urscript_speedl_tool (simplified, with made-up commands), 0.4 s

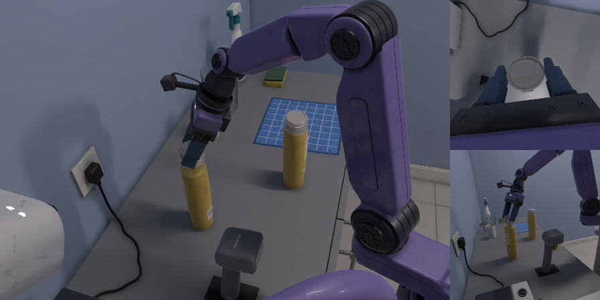R -117 545 632, -45 89 -2, -4 0 100, 60. Camera 780, -5 66 75, 100 8 0

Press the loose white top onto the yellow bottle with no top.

speedl(in_tool([-0.019, 0.001, 0.049, 0.00, 0.00, 0.00]), a=5)
rq_move(173)
